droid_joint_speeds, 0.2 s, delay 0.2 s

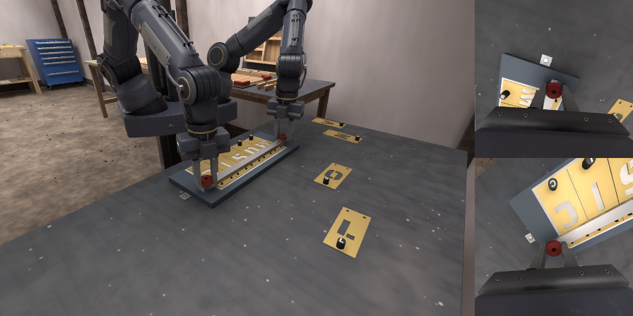R joints -19 58 -14 73 -9 54 21, 574 -99 47, 0 0 -100, 8 100 0, 29. L joints 30 42 36 106 -58 55 -15, 451 233 45, 0 1 -100, 83 56 0, 31. Torso joints 542. Base. Camera 1036 -268 372, -77 42 -48, 48 88 0

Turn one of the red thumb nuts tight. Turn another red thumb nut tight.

[-0.10, 0.04, -0.18, -0.04, 0.19, 0.05, 0.67, 0.78, 0.14, 0.08, 0.20, -0.03, -0.08, 0.14, -0.76, 0.78, -0.002, 0.000, 0.000, 0.00]
